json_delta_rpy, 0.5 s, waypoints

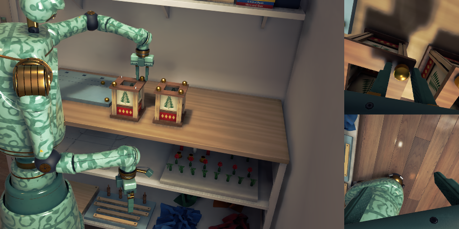R 371 -297 681, 0 0 -100, 0 -100 0, 110. L 548 255 972, 0 0 -100, 92 -39 1, 35. Base. Camera 180 -1328 1625, 29 84 -47, 95 -29 6

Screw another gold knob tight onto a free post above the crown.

{"right": {"position": {"x": -0.3, "y": 0.0, "z": -0.5}}, "left": {"position": {"x": 1.0, "y": 0.5, "z": 0.4}, "rotation": {"roll": 0.0, "pitch": 0.0, "yaw": 0.4}, "grip": 0.15}, "base": {"forward": 0.1, "left": -0.1, "turn_left": 0.0}}
